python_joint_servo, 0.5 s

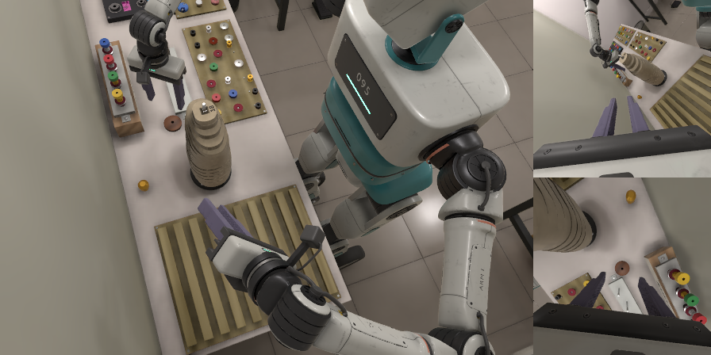R joints 107 52 -124 93 -79 68 -14, 487 -321 112, 0 2 -100, 76 -65 -2, 76. L joints 84 56 -59 95 -56 72 85, 500 125 404, 15 -82 -55, -62 35 -70, 25. Torso joints 365. Base. Camera 553 338 1057, -23 -33 -92, -92 39 8
right.servo_j([1.867, 0.915, -2.166, 1.628, -1.380, 1.194, -0.243])
right.gripper.move(0.076)
left.servo_j([1.460, 0.976, -1.025, 1.667, -0.969, 1.248, 1.477])
left.gripper.move(0.025)
torso.move(0.365)
base.move(0.000, 0.000, 0.000)

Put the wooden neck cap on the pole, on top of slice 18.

right.servo_j([1.636, 0.852, -2.148, 1.536, -1.505, 1.043, -0.201])
left.servo_j([1.459, 0.976, -1.024, 1.666, -0.967, 1.248, 1.476])
